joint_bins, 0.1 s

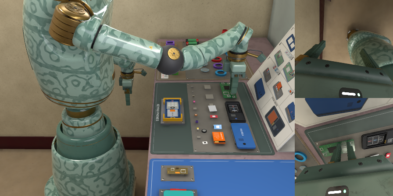R joints 74 2 -53 51 89 -121 -101, 617 -77 833, 0 -1 -100, -1 -100 1, 18. L joints -31 12 4 112 37 -85 26, 169 309 570, -1 -1 -100, 1 -100 1, 110. Torso joints 267. Base. Camera 366 -1147 1433, -6 86 -51, 100 5 -4

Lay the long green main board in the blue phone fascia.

127 128 128 129 127 129 128 42 128 128 128 128 128 128 128 255 128 128 128 128
